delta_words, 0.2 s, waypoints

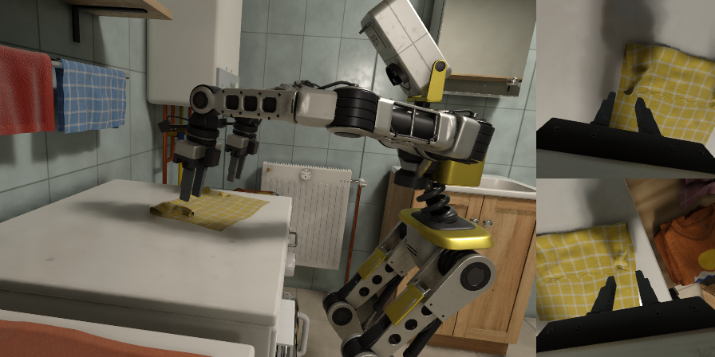R -80 206 935, -16 99 6, 31 -1 95, 35. L -157 207 721, -16 99 6, 37 0 93, 35. Base. Camera 1120, 2 22 98, 100 -8 0

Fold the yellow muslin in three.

R right 17 up 23 near 5 tipaway 1 tipleft 2 close 3 L right 17 up 23 near 7 tipaway 1 tipleft 1 close 3 B500500500
